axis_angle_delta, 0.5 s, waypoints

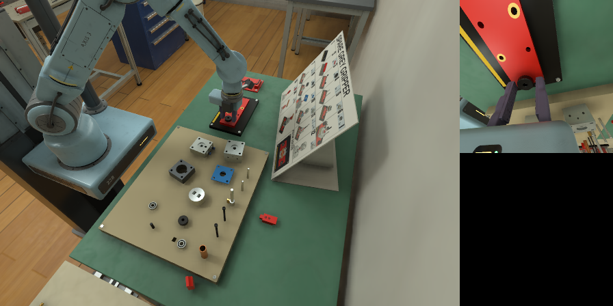R 467 284 22, 0 0 -100, 100 -8 0, 32. Base. Camera 712 -303 602, -26 58 -77, 92 38 -2

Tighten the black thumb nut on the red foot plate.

position: -0.6 1.3 -0.1; rotation: -0.01 0.00 1.00 58.3
base: 0.0 0.0 0.0
